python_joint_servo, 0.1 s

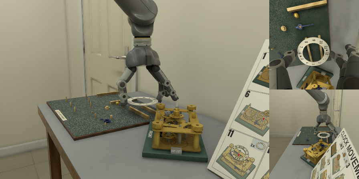R joints -42 57 -31 87 22 53 -7, 642 220 63, 2 0 -100, 98 -17 2, 105, tips 0 -67 176, 30 106 170, 0 61 178, -30 108 170. Torso joints 877. Base. Camera 267 -438 267, 45 86 -22, 89 -46 1
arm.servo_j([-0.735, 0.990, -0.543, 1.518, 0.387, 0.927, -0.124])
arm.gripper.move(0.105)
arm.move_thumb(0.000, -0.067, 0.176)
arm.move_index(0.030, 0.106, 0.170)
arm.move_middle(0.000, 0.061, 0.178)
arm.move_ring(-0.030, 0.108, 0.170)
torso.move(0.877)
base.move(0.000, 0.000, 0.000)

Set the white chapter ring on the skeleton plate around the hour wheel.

arm.servo_j([-0.739, 0.974, -0.551, 1.521, 0.371, 0.945, -0.123])
arm.gripper.move(0.090)
arm.move_thumb(0.000, -0.061, 0.176)
arm.move_index(0.030, 0.098, 0.175)
arm.move_middle(0.000, 0.051, 0.178)
arm.move_ring(-0.030, 0.104, 0.172)
